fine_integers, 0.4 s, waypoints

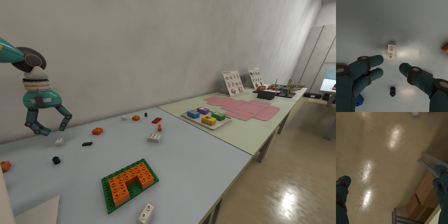R 352 -443 248, -1 0 -100, 14 99 0, 126, tips 0 -75 146, 12 74 147, -12 74 147. L 377 564 74, -4 2 -100, 81 -58 -4, 24, tips 0 20 143, 12 -21 145, -12 -21 145. Base. Head 22 22. Camera 194 34 294, 86 34 -38, 37 -93 0
35196,-44252,24840,-2127,-31289,-36,12610,0,-7490,14558,1151,7367,14672,-1152,7367,14672,37683,56372,7424,-27613,-14266,375,2394,0,1987,14330,1152,-2108,14531,-1152,-2127,14539,0,0,0,3753,3916

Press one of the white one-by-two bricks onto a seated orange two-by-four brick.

35216,-44267,24778,-2129,-31276,-33,12610,0,-7487,14560,1152,7360,14675,-1152,7360,14675,37666,57585,6048,-27827,-13704,237,2857,0,2394,14578,1152,-2282,14684,-1151,-2289,14690,-5,-1,0,3746,3916
